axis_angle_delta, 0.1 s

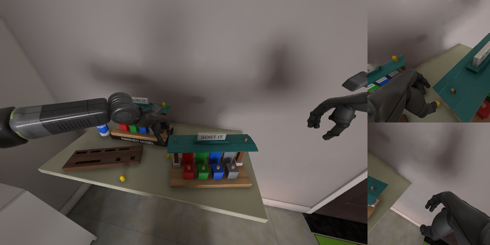R 428 -415 262, 0 0 -100, 98 -18 0, 41, tips 15 19 125, 24 75 125, 6 75 125, -10 40 66, -22 39 60. L 507 91 147, -9 -28 -96, -96 29 1, 24, tips 14 -20 124, 15 -74 125, 6 -43 74, -10 -40 66, -21 -39 60. Base. Camera 119 2 501, 82 2 -58, 3 -100 0

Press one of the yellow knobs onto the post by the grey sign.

right position: 0.0 -0.1 0.0; thumb: 0.0 0.0 0.0; index: 0.0 0.0 0.0; middle: 0.0 0.0 0.0; ring: 0.0 0.0 0.0; little: 0.0 0.0 0.0
left position: 0.7 0.0 -5.6; rotation: -0.66 0.06 -0.75 0.7; gripper: 2.4; thumb: 0.0 0.0 0.0; index: -0.1 0.1 0.0; middle: 0.0 0.0 0.0; ring: 0.0 0.0 0.0; little: 0.0 0.0 0.0
base: 0.0 0.0 0.0
